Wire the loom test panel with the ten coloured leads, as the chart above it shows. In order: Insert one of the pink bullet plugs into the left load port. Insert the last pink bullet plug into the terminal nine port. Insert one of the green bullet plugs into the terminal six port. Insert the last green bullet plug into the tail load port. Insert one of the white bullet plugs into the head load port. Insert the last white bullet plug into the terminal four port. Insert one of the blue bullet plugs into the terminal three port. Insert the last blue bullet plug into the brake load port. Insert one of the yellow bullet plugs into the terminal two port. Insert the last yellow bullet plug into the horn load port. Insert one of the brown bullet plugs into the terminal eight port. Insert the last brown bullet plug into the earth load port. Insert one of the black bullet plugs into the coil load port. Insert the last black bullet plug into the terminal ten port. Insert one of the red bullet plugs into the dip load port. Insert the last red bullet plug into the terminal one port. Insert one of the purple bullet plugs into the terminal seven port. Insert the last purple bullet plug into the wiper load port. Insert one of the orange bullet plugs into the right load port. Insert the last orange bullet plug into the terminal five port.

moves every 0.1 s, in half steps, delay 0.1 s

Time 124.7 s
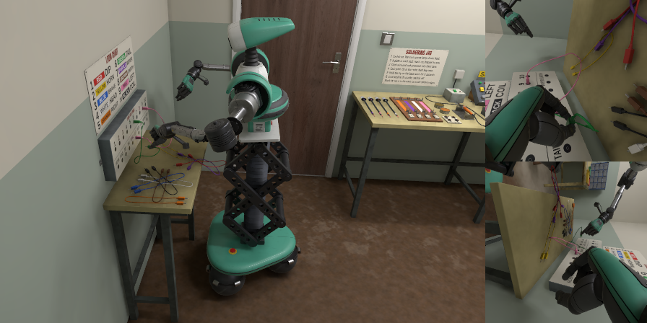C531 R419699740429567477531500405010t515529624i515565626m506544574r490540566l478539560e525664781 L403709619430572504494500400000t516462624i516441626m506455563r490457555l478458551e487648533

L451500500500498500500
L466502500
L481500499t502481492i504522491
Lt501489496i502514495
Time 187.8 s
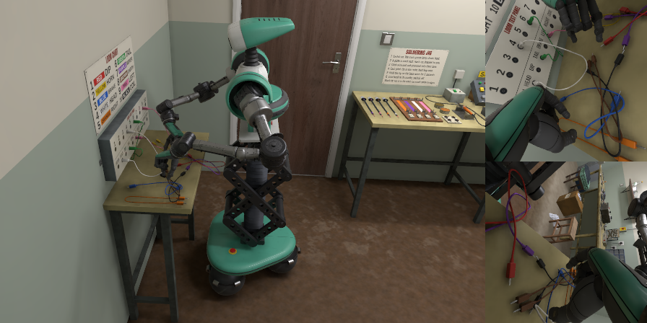C531 R431720618478585453593503462050t515502624i515591626m507544574r490541566l478539560e456680720 L432716567480596482568501427010t515471624i515435625m506457574r490460566l479461560e536667538

R502548490503490499500 L500520500
R498532493
R500516496500498500500
hold
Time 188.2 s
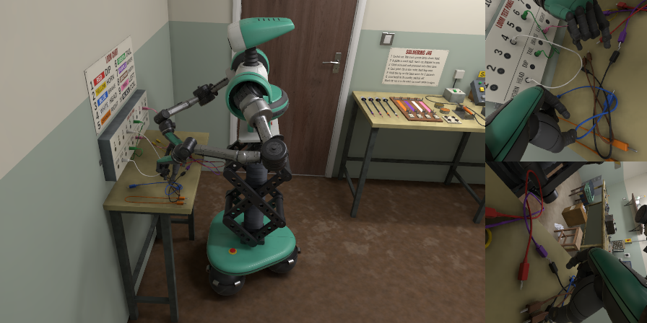C531 R432730616484587453596502471050t515502624i515591626m507544574r490541566l478539560e457682714 L432721567481597483569501427010t515471624i515435625m506457574r490460566l479461560e537669539

R500500500
hold
Rt500501500i500499500 L500500500500498500500
R500506500t500506500i500496500 L503504497500486500500
R500514500t500501500i500499500 L507510494500476500500
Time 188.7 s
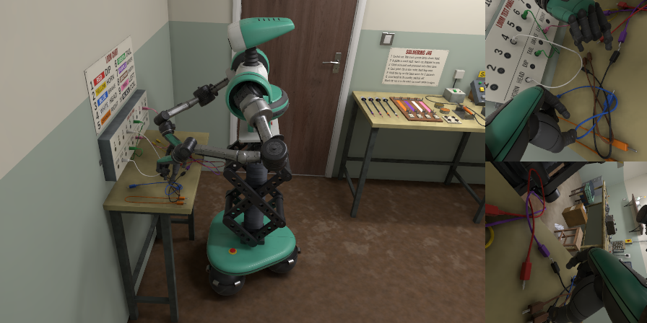C531 R432731616484586452596502471049t515503624i515591626m507544574r490541566l478539560e457683714 L432721567481597482570501428010t515471624i515435625m506457574r490460566l479461560e537669539

R500520500499500497500t500507500i500495500 L507516494500474500500e517528522
R500518500t500498500i500501500 L503520497500476500500e515540529
R500514500499500497500 L501520498500482500500e509532523
R500510500 L500516500500490500500
